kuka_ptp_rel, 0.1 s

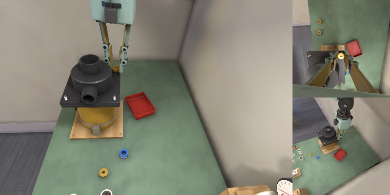R joints 37 50 74 0 57 -27, 780 -556 227, -2 1 -100, -16 -99 -1, 27. Torso joints 166. Camera 250 -584 581, 70 -14 -70, -10 -99 9

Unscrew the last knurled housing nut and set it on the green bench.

PTP_REL {A1 0.03, A2 0.17, A3 -0.37, A4 -0.09, A5 0.50, A6 -9.03}
GRIP(0.0)
